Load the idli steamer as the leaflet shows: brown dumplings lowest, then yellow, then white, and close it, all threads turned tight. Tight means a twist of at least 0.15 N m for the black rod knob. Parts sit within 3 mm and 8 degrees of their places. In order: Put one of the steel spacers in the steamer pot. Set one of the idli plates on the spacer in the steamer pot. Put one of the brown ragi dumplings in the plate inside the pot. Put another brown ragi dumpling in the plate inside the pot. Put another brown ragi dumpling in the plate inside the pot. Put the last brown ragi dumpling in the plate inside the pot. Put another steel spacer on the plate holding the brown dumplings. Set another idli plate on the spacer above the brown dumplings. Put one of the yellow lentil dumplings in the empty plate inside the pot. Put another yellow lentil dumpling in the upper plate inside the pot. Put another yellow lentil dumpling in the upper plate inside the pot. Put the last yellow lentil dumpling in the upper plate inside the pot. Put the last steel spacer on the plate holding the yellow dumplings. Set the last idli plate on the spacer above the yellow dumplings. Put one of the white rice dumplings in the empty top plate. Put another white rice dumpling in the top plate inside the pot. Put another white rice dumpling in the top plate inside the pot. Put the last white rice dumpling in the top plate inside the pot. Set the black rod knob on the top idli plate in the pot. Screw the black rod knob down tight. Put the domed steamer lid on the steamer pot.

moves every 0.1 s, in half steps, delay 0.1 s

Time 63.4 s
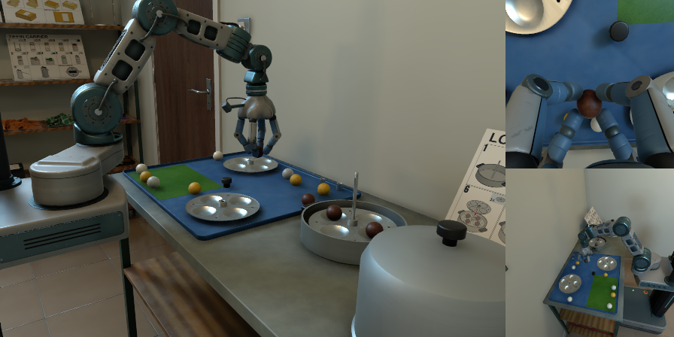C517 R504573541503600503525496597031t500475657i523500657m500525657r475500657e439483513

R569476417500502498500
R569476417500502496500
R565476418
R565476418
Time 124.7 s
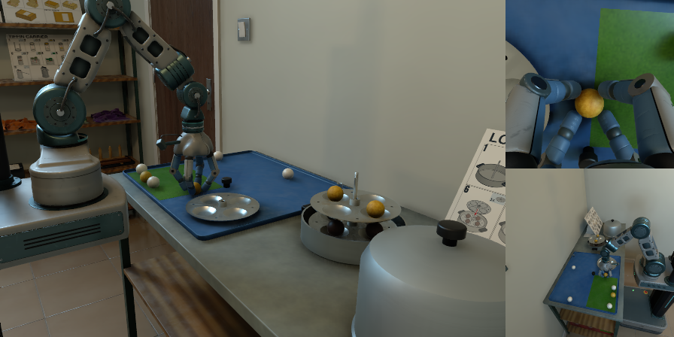C517 R457597528500600500514500599036t500473657i527500657m500528657r472500657e413479507

Rt500499500i498500500m500496500r504500500
Rt500501499i497500498m500498499r502500499
Rt500504498i493500496m500494497r505500497
Ri493500497m500495498r505500498
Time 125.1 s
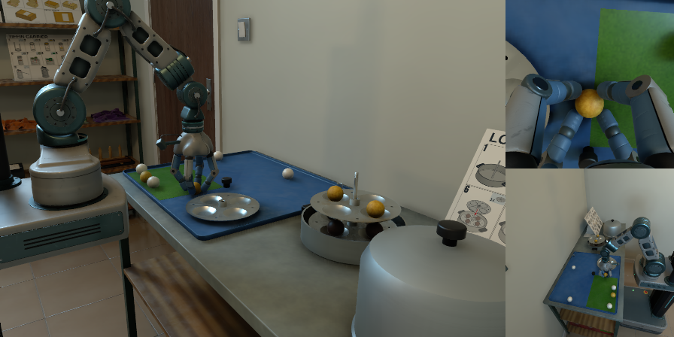C517 R457597528500600500514500599034t500473657i526500658m500526658r474500657e413479507

Rm500495498
R506490494
R517472485
R536458468
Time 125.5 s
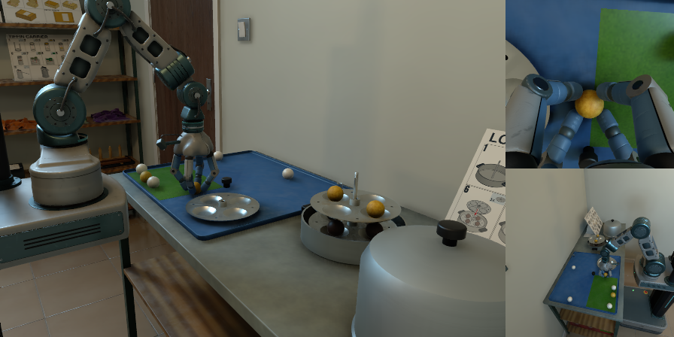C517 R458596528500600500514500599032t500475657i524500657m500525657r474500657e413479507

R555454448
R570456435
R576458429
R578460429
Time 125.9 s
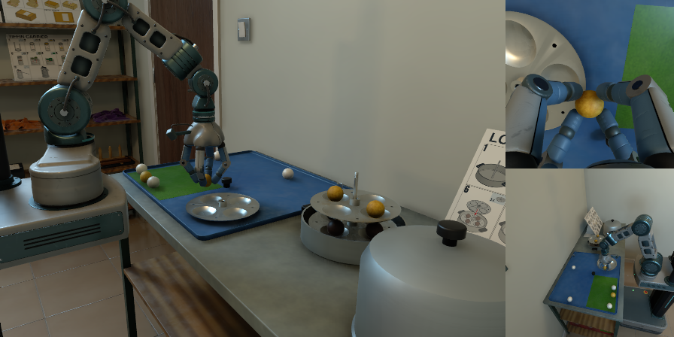C517 R468587518500600500514500599031t500475657i524500657m500525657r474500657e415477502

R580460429
R579462427500498500500
R579464427
R579464427
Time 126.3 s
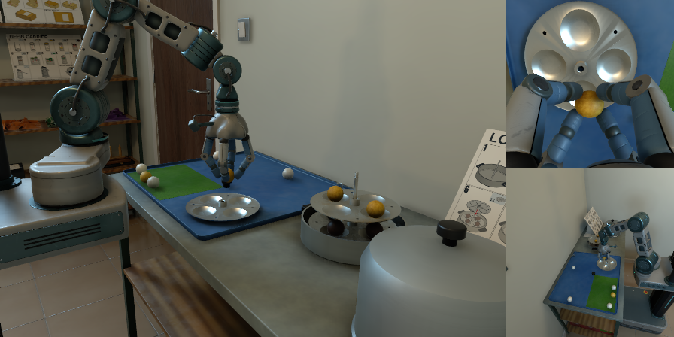C517 R485579503500600500513500599031t500475657i524500657m500525657r475500657e423476498

R579464427
R579464427
R579462427e559518476
R579464427
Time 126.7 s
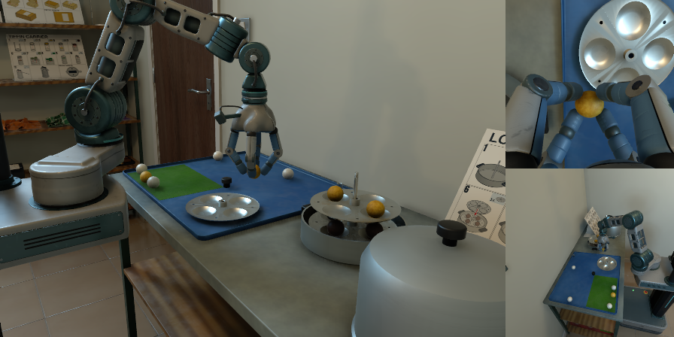C517 R501571488499600500513500599031t500475657i524500657m500525657r475500657e436478494

R577464427
R579464427
R579464427
R577466427500500498500
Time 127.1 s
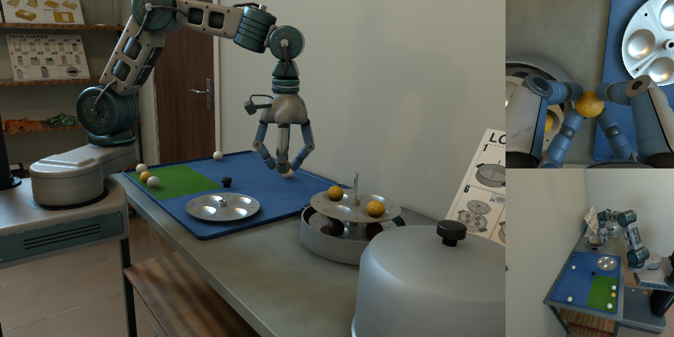C517 R518563472499600500513500599031t500475657i524500657m500525657r475500657e450482487

R579468427i496499498
R574474431
R564480440
R551488453
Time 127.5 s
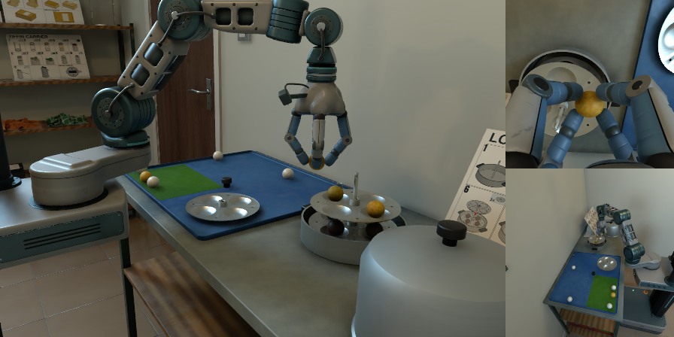C517 R535556457500600500513500599031t500475657i524500657m500525657r475500657e466487478

R538496465
R523502478e521518485
hold
hold
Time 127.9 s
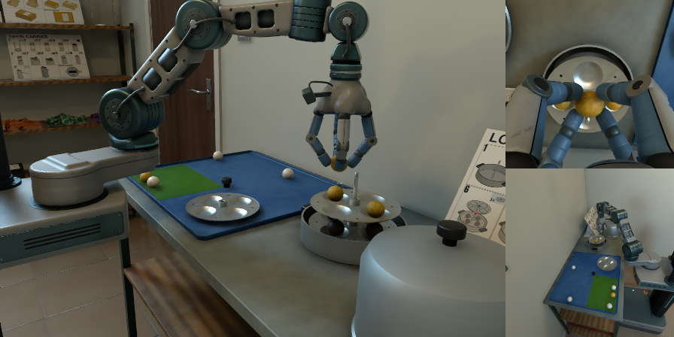C517 R543555449500600500513500599030t500475657i524500657m500525657r475500657e475491471

hold
hold
R500520500498498500500
R500544500i496499499m499496498r505499498
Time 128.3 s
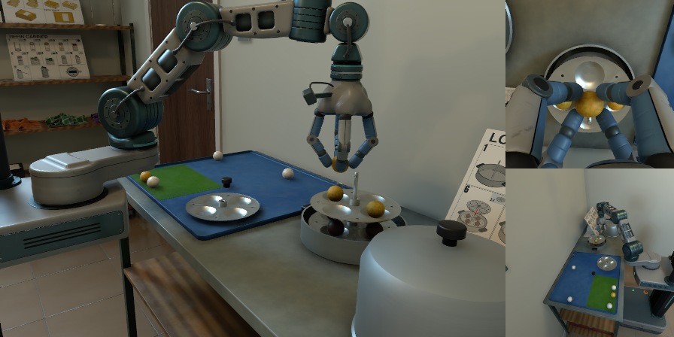C517 R543555449500600500513500599030t500475657i524500657m500525657r475500657e474491471

R500564502
R498574500
R498570500
R500560500
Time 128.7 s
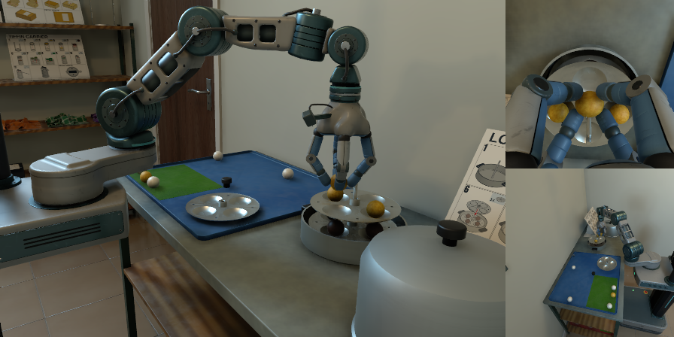C517 R543567449500600499512501599030t500475657i524500657m500525656r475500657e475494472

R500544500
R500530500
R500514500
hold
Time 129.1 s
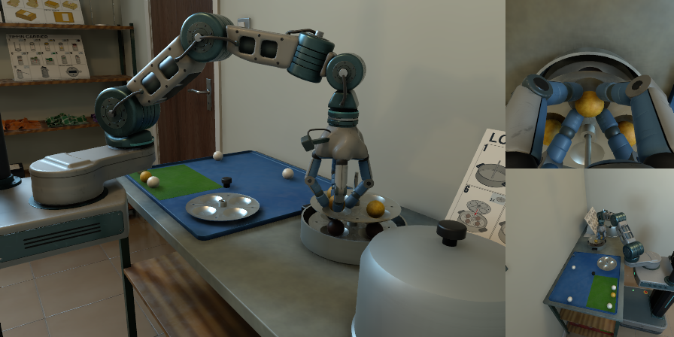C517 R543577449500600499512501599030t500475657i524500657m500525656r475500657e476497472

hold
hold
Rt500501500i498500499m500498499r502500499
Rt500499500i501500500m500501500r499500500
Rt500498500i502500500m500502500r498500500
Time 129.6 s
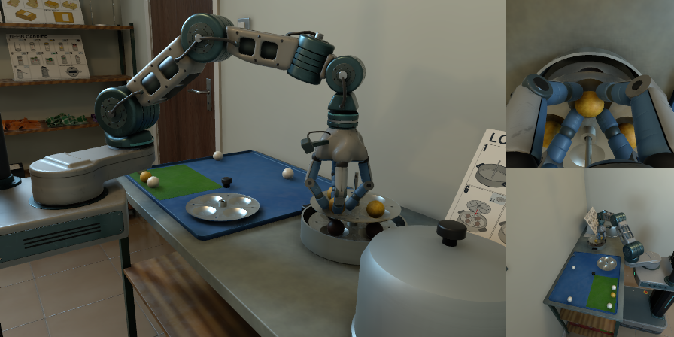C517 R543578449500600499512501599031t500475657i524500657m500525656r475500657e476497472

Rt500496500i504500500m500504500r496500500
Rt500496500i504500500r496500500
Ri505500500m500503500r497500500
Rt500498500m500502500r498500500
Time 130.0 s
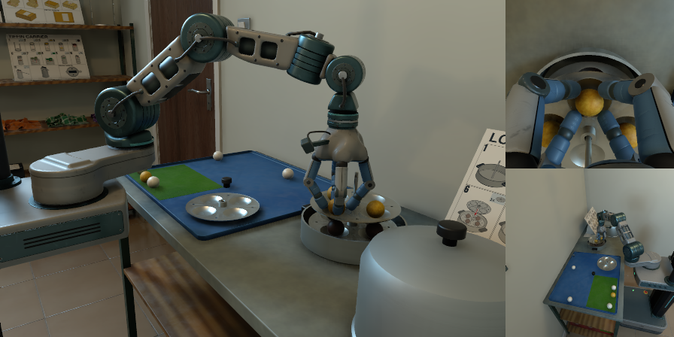C517 R543578449500600499512501599038t500471657i528500657m500528657r471500657e476497472

Rm500502500r498500500
R498488500t500499501m500502501r498500501
R498466502t500499501
R487446511
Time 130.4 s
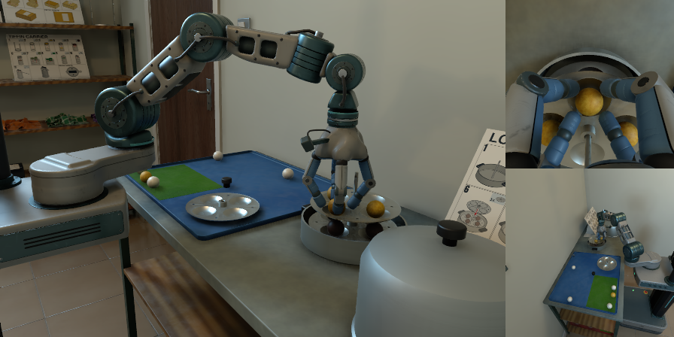C517 R543576449500600499512501599042t500469657i531500657m500531657r469500657e476496472

R466436528i501500500
R445444548500502500500
R428462561e427462545
R420482567e421466547
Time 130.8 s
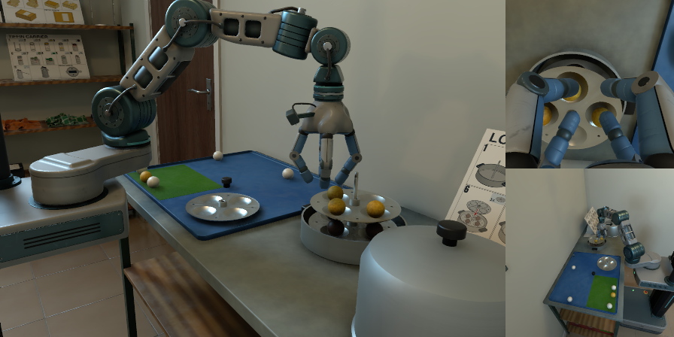C517 R535564456501600499513501599043t500469658i531500657m500531658r468500658e468489476

R416494570500502502500e415470548
R416502570
R416508570500502502500
R416512568
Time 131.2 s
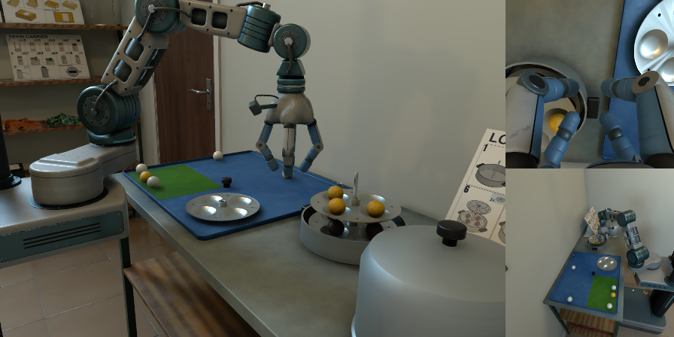C517 R517564471501600499514501599044t500469658i532500657m500531658r468500658e450482486

R416514568500502502500
R416514568
R418514569500502500500
R418512569500502500500
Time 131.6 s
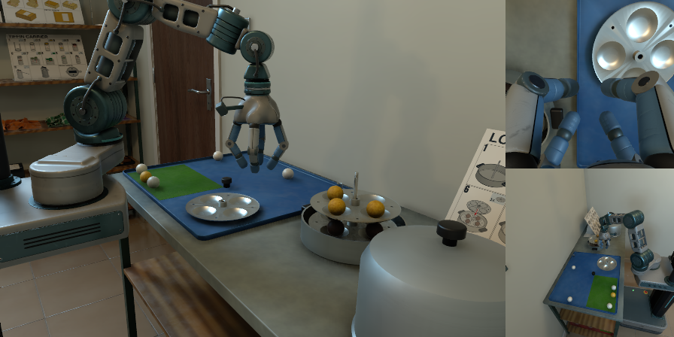C517 R499567485501600499516501599044t500469658i532500657m500531658r468500658e434477493

R418512567502502502500
R418514567502502502500
R418514567500502502500
R416514568500502502500
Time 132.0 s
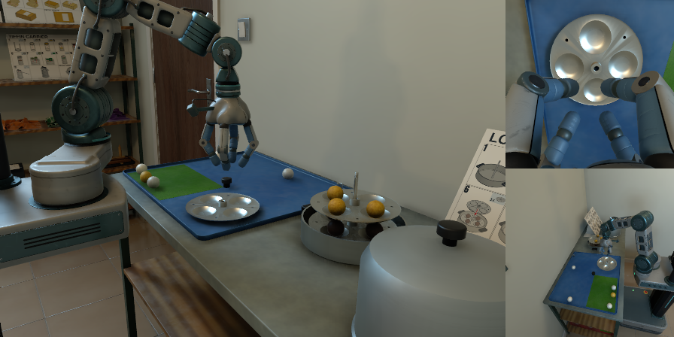C517 R482570499501600500517500598044t500469658i532500657m500531658r468500658e418474497

R418514567500502502500
R418514567500504500500
R418514569
R416514570
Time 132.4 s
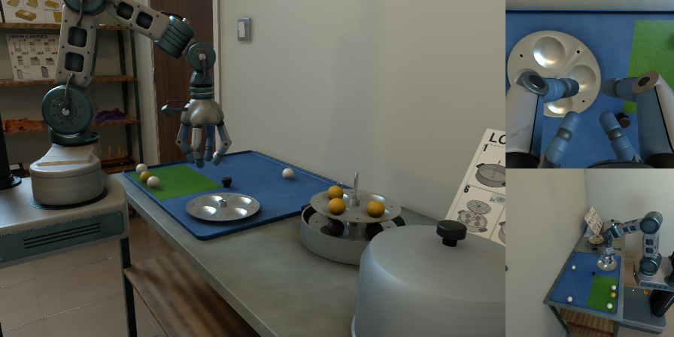C517 R464573514501600500520500598044t500469658i532500657m500531658r468500658e405472499

R418514567502502502500
R418514567
R418514567e462506500
R418516567500502500500
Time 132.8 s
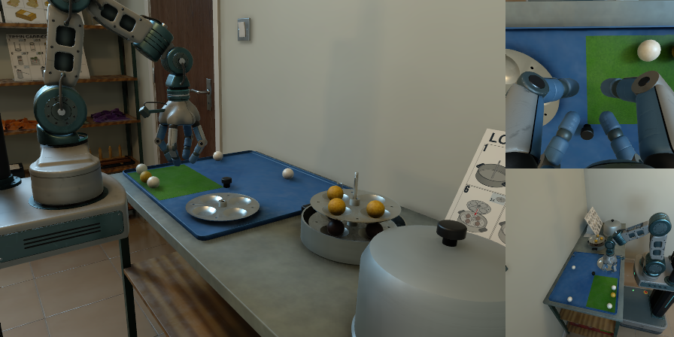C517 R447576528501600500521500598044t500469658i532500657m500531658r468500658e394471499

R416516568
R420516567
R422518565502502502500
R426518561
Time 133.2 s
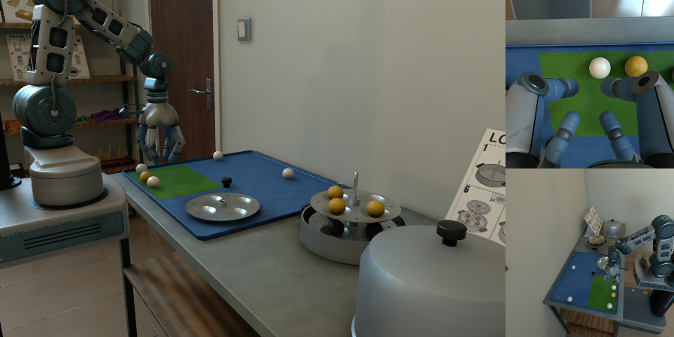C517 R430579542501600500522500598044t500469658i532500657m500531658r468500658e388472500

R437520552
R452520539
R468518526
R481514515
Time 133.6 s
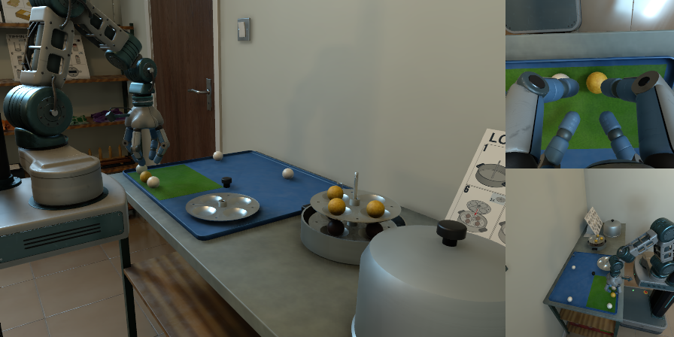C517 R417583552500600500523500597043t500469658i532500657m500531658r468500658e386474504

R492508507
hold
hold
hold
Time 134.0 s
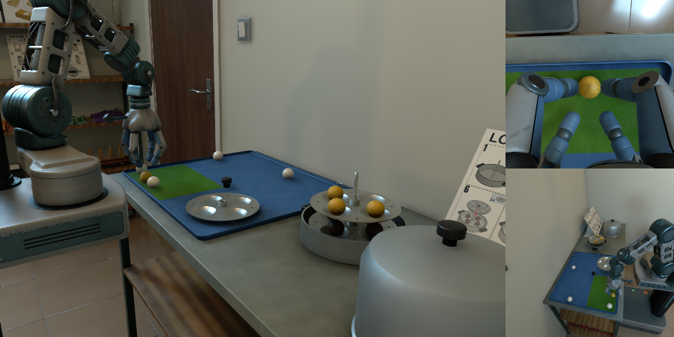C517 R416585554500600500523500597043t500469658i532500657m500531658r468500658e386474506

hold
R502516500498502500500
R502534500
R502544502
R500544500
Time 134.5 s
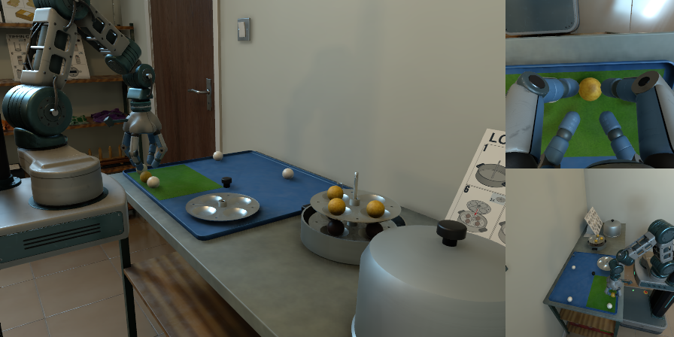C517 R416588554500600500524500597043t500469658i532500657m500531658r468500658e387475508

R500536498
R500526500e505514512
R500514500
hold
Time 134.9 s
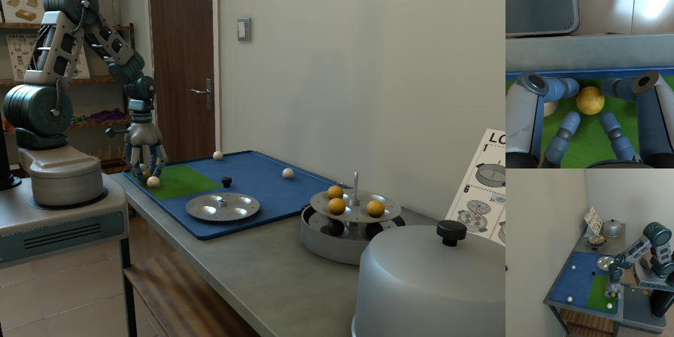C517 R416596554500600499524501597043t500469658i532500657m500531658r468500658e390478512

hold
hold
Rt500506500i496500500m500495500r506500500
hold
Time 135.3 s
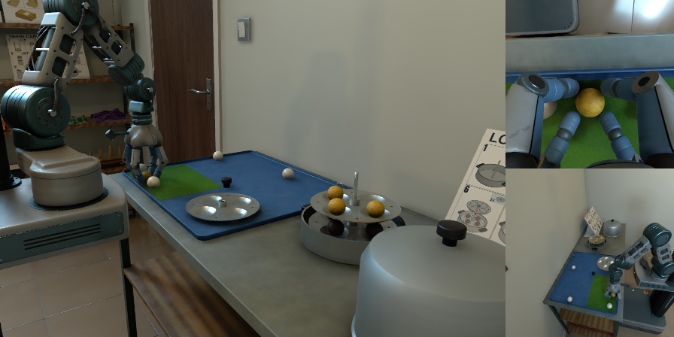C517 R416597554500600500524500597043t500469658i532500657m500531658r468500658e390479512

Rt500506500i496500500m500495500
Rt500506500i496500500m500495500r506500500
Rt500501500i496500501m500499500r506500500
Rt500500499i495500500r501500499
Rt500505498i496500499m500494498r505500498
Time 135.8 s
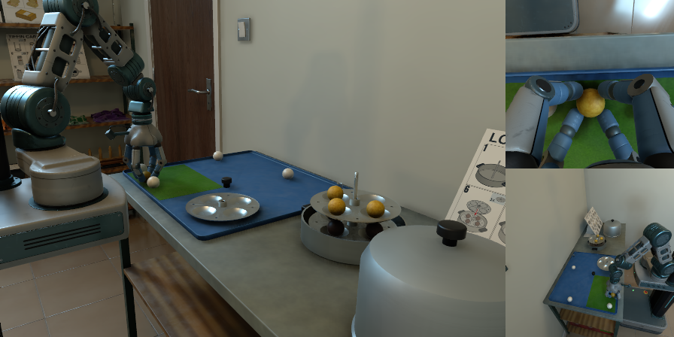C517 R416597554500600500524500597033t500475659i527500658m500527658r475500659e390478512

Rt500507498i495500497m500491497r507500497
Rt500506498i496500497m500493497r506500497
Rr505500498
R506488498t500504498
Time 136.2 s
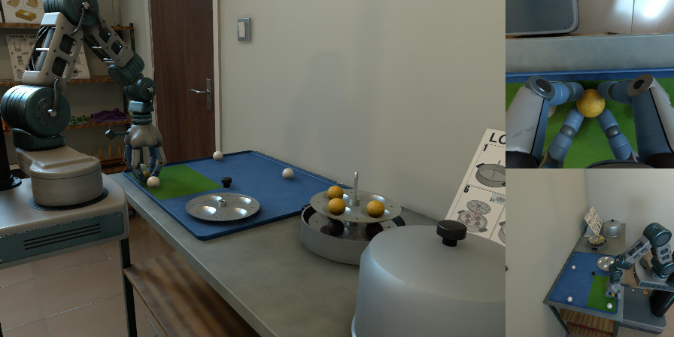C517 R416597554500600500524500597031t500476658i526500657m500526658r475500658e390479512

R514468493m500495498
R531452482
R556448466502500500500
R577452453m500494498r506500498
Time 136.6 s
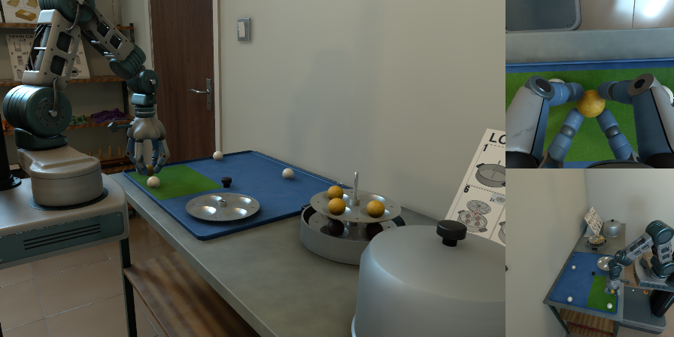C517 R420590551500600500524500597029t500477657i526500657m500525657r476500657e389476509

R589460446502500500500i495500498
R593468446t500504499m500494498r506500497
R593472446502498498500
R595474446
